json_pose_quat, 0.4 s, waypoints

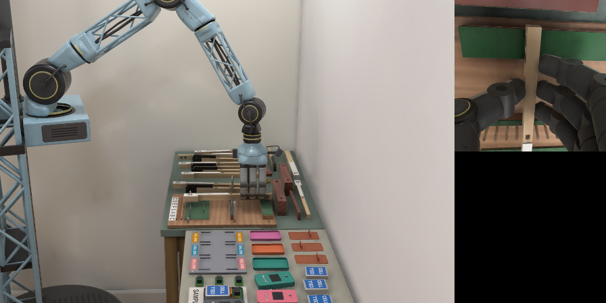R 675 -297 62, -1 -8 -100, -30 -95 8, 7, tips 0 -16 175, 30 14 177, 0 14 177, -30 14 177. Camera 5 -2009 833, 30 90 -32, 95 -32 0
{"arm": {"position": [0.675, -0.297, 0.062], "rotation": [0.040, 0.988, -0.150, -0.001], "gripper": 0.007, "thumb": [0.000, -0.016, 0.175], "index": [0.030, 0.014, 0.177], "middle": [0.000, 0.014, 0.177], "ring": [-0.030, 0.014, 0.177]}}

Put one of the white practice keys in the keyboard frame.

{"arm": {"position": [0.675, -0.297, 0.055], "gripper": 0.000, "thumb": [0.000, -0.009, 0.171], "index": [0.030, 0.010, 0.176], "middle": [0.000, 0.010, 0.176], "ring": [-0.030, 0.010, 0.176]}}
